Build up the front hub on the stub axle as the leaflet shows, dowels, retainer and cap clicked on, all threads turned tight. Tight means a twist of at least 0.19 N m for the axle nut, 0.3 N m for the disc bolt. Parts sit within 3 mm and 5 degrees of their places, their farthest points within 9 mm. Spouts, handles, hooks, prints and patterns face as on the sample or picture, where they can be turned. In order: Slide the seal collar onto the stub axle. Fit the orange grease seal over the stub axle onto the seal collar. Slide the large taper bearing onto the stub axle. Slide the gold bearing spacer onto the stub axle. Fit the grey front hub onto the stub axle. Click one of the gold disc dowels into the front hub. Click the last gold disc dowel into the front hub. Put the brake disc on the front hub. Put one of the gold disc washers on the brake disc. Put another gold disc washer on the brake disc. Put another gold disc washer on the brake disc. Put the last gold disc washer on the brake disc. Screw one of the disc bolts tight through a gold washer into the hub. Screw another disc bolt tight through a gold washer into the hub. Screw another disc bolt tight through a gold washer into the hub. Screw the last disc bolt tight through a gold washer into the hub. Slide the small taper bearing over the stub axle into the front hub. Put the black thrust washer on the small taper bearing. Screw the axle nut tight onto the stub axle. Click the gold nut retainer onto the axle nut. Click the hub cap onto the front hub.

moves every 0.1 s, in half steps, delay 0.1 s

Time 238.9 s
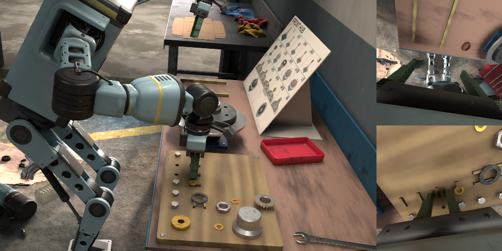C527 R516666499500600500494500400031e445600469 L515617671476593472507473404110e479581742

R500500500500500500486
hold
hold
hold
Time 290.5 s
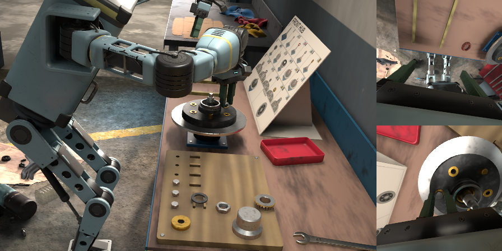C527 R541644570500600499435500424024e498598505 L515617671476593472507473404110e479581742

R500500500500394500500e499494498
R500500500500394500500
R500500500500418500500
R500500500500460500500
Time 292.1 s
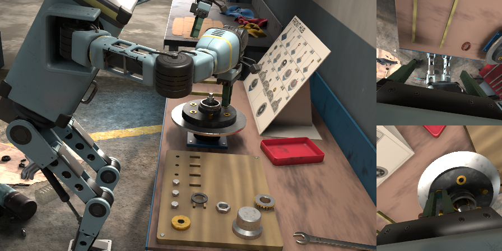C527 R541644570500600499455499411016e498598505 L515617671476593472507473404110e479582742

R500500500500606500500
R500500500500606500500
R500500500500606500500
R501500502500608500500
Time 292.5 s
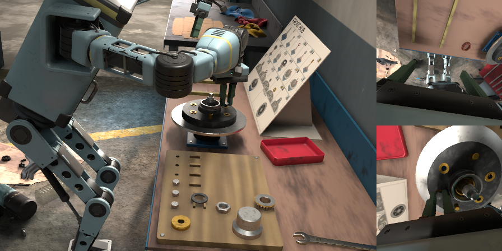C527 R541644570500600499405500470016e498598505 L515617671476593472507473404110e479581742

R501500502500608500500e500498500
R501500502500606500500
R500500500500606500500
R501500502500606500500
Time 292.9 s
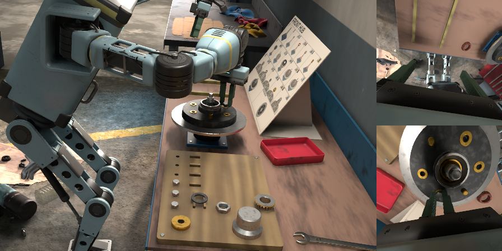C527 R541644570500600499412500548016e498598505 L515617671476593472507473404110e479581742

R501500502500606500500
R501500502500606500500
R503500501500606500500e499498498
R503500501500608500500
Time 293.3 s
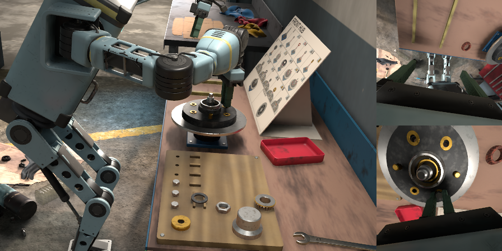C527 R541644570500600499474501597016e498599506 L515617671476593472507473404110e479581742

R502500499500608500500
R502500499500606500500
R502500499500606500500
R502500499500606500500
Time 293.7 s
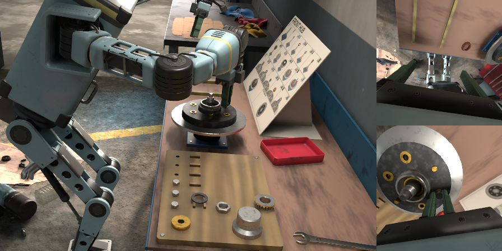C527 R541644570500600500552500586016e498600505 L515617671476593472507473404110e479582742

R502500499500608500500
R502500499500608500500e500498500
R502500499500606500500
R502500499500606500500
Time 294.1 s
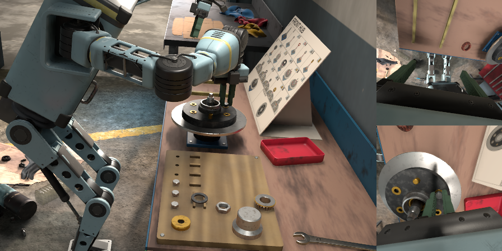C527 R541644570500600500598500522016e498600505 L515616671476593472507473404110e479582742

R502500499500582500500
R500500500500540500500
hold
hold
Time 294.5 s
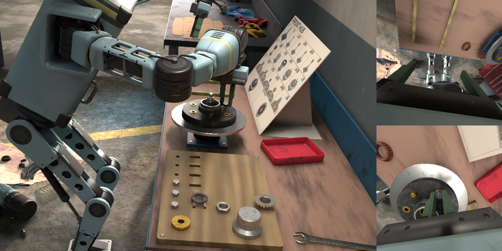C527 R541644570501600500597499474016e498601506 L515617671476593472507473404110e479582742

R500500500500500500510
R500500500500500500508
hold
hold
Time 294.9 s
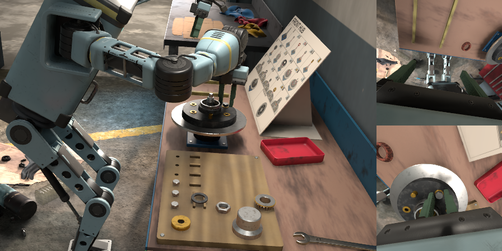C527 R541644570501600500597499474024e498601506 L515617671476593472507473404110e479582742

R500500500500492500500
R500500500500456500500
R500500500500416500500
R500500500500396500500
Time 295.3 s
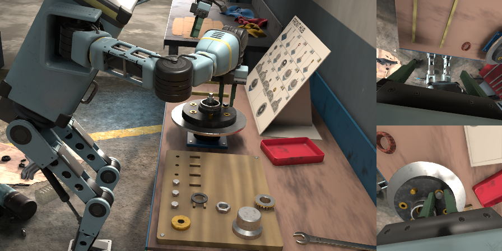C527 R541644570501600500600499497024e498601506 L515617671476593472507473404110e479582742

R500500500500394500500e499490498
R500500500500394500500
R502500499500394500500
R500500500500394500500
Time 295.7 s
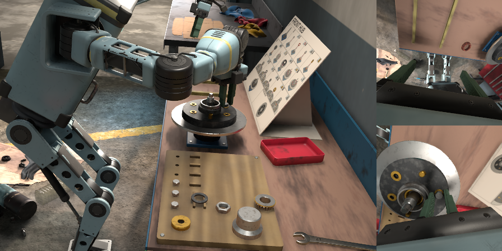C527 R541644570500600500572500570024e498600505 L515617671476593472507473404110e479581742

R500500500500394500500
R500500500500392500500
R500500500500394500500
R500500500502394499500e499492498
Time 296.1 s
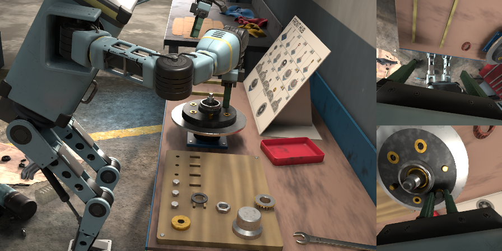C527 R541644570500600499499501600024e498600506 L515617671476593472507473404110e479581742

R500500500502394499500
R500500500500394500500
R500500500500394500500
R500500500500392500500
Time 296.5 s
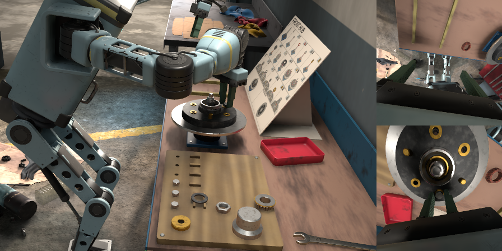C527 R541644570500600499427500569024e498599506 L515617671476593472507473404110e479581742

R500500500500394500500
R500500500500394500500e499492498
R500500500502394499500
R500500500500394500500
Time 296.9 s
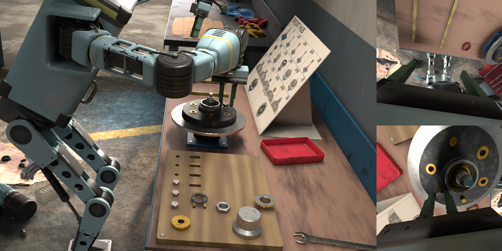C527 R541644570500600499400500495024e498598506 L515617671476593472507473404110e479581742

R500500500500394500500
R500500500500394500500
R500500500500394500500
R500500500500392500500
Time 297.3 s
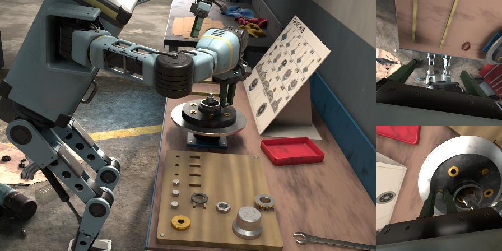C527 R541644570500600499434500425024e498598505 L515617671476593472507473404110e479581742

R500500500500392500500e499492498
R500500500500394500500
R500500500500402500500
R500500500500438500500
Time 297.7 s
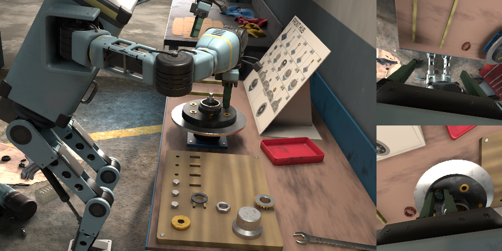C527 R541644570501600499508499400024e498597505 L515617671476593472507473404110e479582742

hold
hold
R500500500500500500476
hold
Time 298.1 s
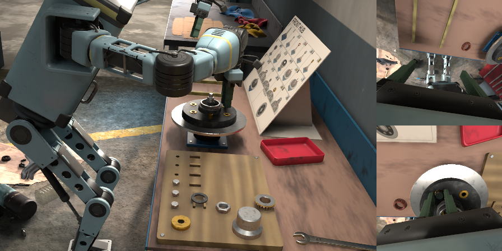C527 R541644570501600499526499404024e498597505 L515617671476593472507473404110e479582742

hold
R500500500
R500500500500508500500
R500500500500542500500
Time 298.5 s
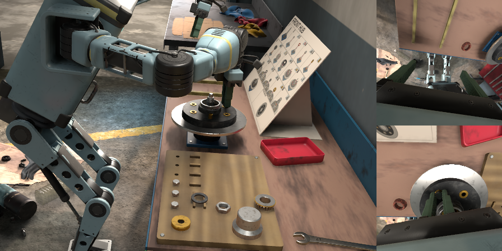C527 R541644570501600499526499403016e498597505 L515617671476593472507473404110e479582742

R500500500500580500500
R500500500500596500500
R500500500500600500500
R500500500500600500500e500496500
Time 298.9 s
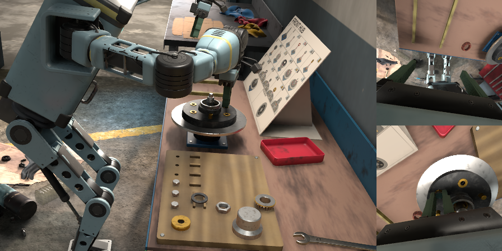C527 R541644570500600499468499405016e498598505 L515617671476593472507473404110e479582742

R500500500500600500500
R500500500500600500500
R500500500500600500500
R501500502500600500500
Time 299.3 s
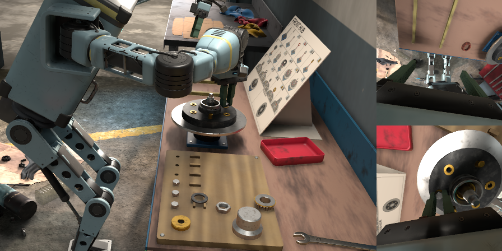C527 R541644570500600499412500453016e498598505 L515617671476593472507473404110e479581742

R501500502500600500500
R501500502500598500500
R501500502500598500500e499496498
R501500502500600500500
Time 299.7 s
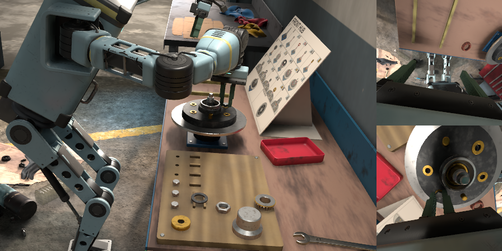C527 R541644570500600499403500526016e498599505 L515617671476593472507473404110e479581742

R501500502500600500500
R501500502500600500500
R503500501500600500500
R503500501500600500500
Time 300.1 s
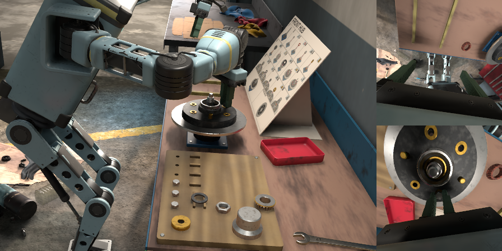C527 R541645570500600499448501585016e498599505 L515617671476593472507473404110e479582742

R503500501500600500500
R503500501500600500500
R503500501500600500500e500496500
R502500499500600500500
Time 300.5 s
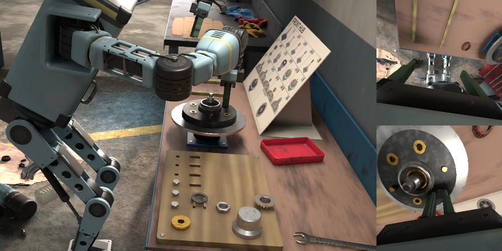C527 R541645570500600500520500598016e498600505 L515616671476593472507473404110e479582742

R502500499500600500500
R502500499500600500500
R502500499500594500500
R502500499500558500500
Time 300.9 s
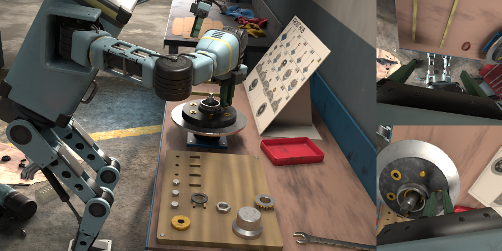C527 R541645570500600500582500558016e498600505 L515617671476593472507473404110e479581742

R502500499500520500500
hold
hold
R502500499500544500500
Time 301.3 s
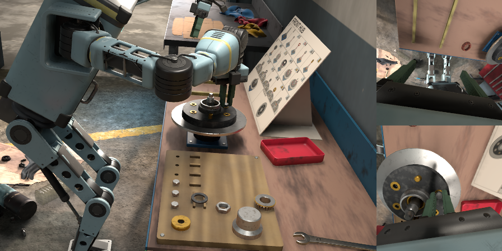C527 R541645570500600500590500543016e498600506 L515617671476593472507473404110e479581742

R502500499500582500500
R502500499500560500500
hold
hold
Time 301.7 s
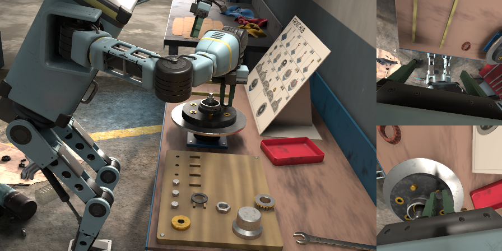C527 R541645570501600500600499504016e498601506 L515617671476593472507473404110e479581742

R502500499500500500500
R502500499500500500510
R502500499500500500508
R500500500500492500500
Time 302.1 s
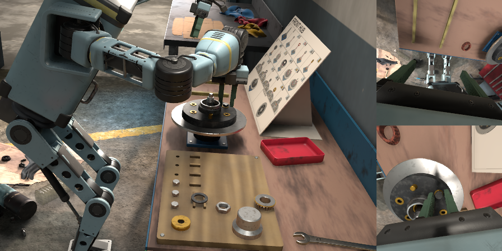C527 R541645570501600500600499504026e498601506 L515617671476593472507473404110e479581742

R498500501500456500500
R498500501500420500500e499490498
R500500500500404500500
R500500500500400500500
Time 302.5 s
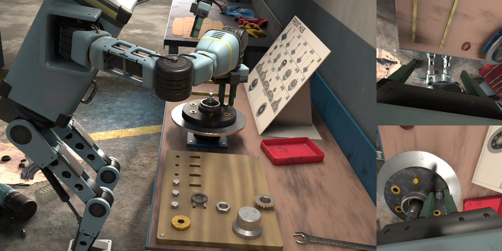C527 R541645570500600500590500543024e498600506 L515616671476593472507473404110e479581742

R500500500500398500500
R500500500500398500500
R500500500500400500500
R500500500500400500500
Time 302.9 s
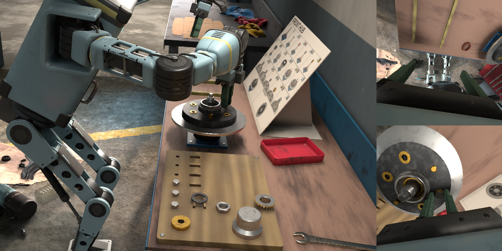C527 R541645570500600500535500594024e498600506 L515617671476593472507473404110e479581742

R500500500500400500500e499492498
R500500500500400500500
R500500500502400499500
R500500500500400500500
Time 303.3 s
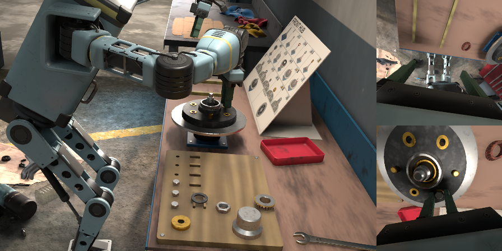C527 R541645570500600499461501592024e498599506 L515617671476593472507473404110e479581742

R500500500500398500500
R500500500500398500500
R500500500500400500500
R500500500500400500500e499492498
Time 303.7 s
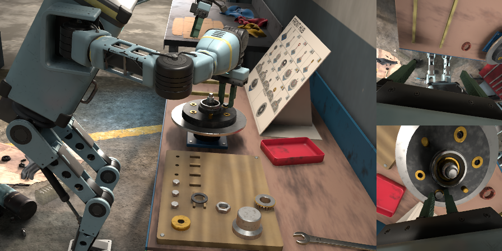C527 R541645570500600499408500540024e498599506 L515617671476593472507473404110e479581742

R500500500500400500500
R502500499500400500500
R500500500500400500500
R500500500500400500500
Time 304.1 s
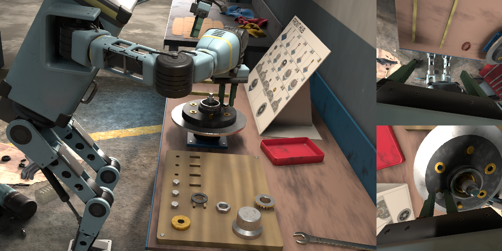C527 R541645570500600499406500466024e498598506 L515617671476593472507473404110e479581742

R499500498500400500500
R499500498500406500500
R500500500500440500500
hold
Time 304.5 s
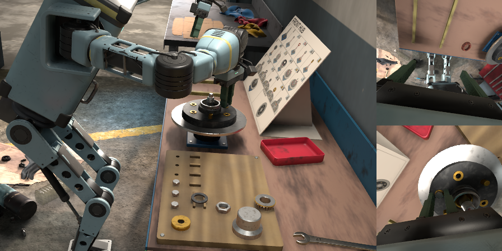C527 R541645570501600499451499413024e498598505 L515617671476593472507473404110e479581742

hold
R500500500500500500476
hold
hold
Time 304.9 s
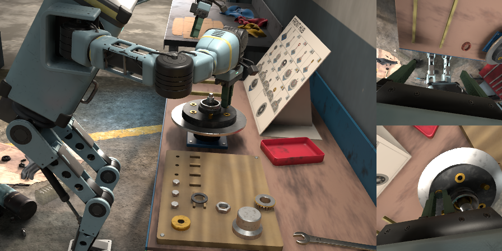C527 R541645570501600499454499411016e498598505 L515617671476593472507473404110e479581742

hold
R500500500500508500500
R500500500500546500500e499494498
R500500500500578500500
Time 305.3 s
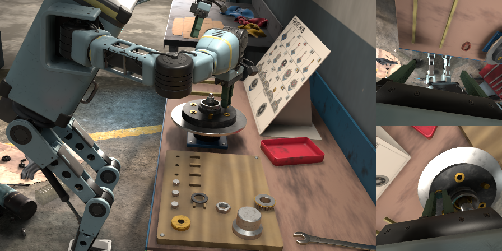C527 R541645570500600499448499415016e498598505 L515617671476593472507473404110e479581742

R500500500500558500500
hold
hold
R500500500500500500500
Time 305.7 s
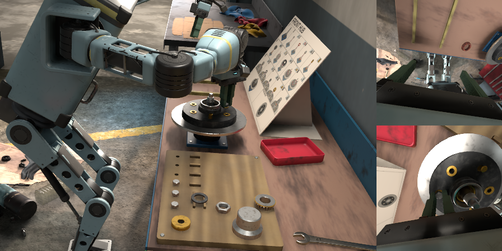C527 R541645570500600499423500436016e498598505 L515617671476593472507473404110e479581742

hold
R500500500500508500500
R500500500500544500500
R500500500500576500500
R500500500500558500500
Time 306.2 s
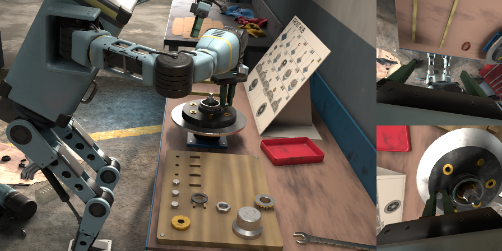C527 R541645570500600499411500455016e498598505 L515617671476593472507473404110e479581742

hold
hold
hold
R500500500500544500500
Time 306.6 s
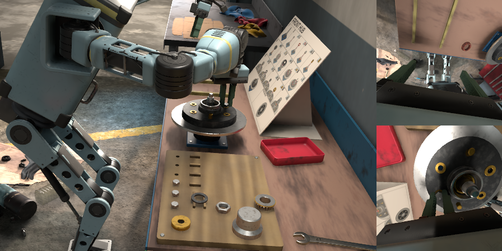C527 R541645570500600499404500472016e498598505 L515617671476593472507473404110e479581742

R500500500500582500500
R501500502500560500500
R501500502500522500500
hold
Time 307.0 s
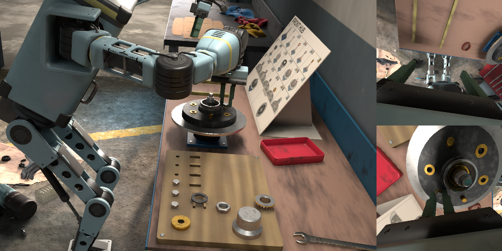C527 R541645570500600499401500511016e498599505 L515617671476593472507473404110e479581742

hold
R500500500500544500500e499494498
R500500500500580500500
R501500502500558500500
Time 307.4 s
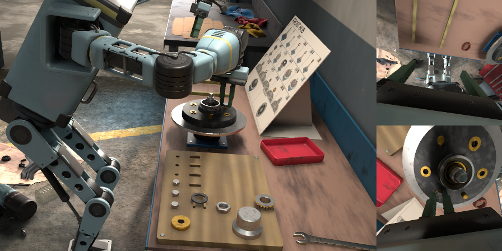C527 R541645570500600499406500533016e498598505 L515617671476593472507473404110e479581742

R501500502500522500500
hold
hold
R500500500500542500500
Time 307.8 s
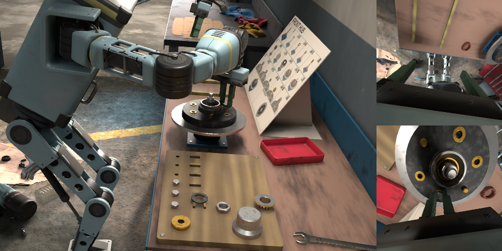C527 R541645570500600499413500550016e498599505 L515617671476593472507473404110e479582742

R500500500500580500500
R501500502500560500500
R501500502500522500500
hold
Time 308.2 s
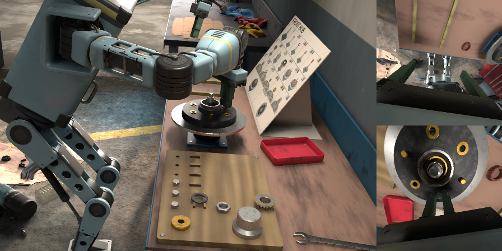C527 R541645570500600499439501579016e498599505 L515617671476593472507473404110e479582742

hold
R500500500500544500500
R501500502500580500500
R501500502500560500500
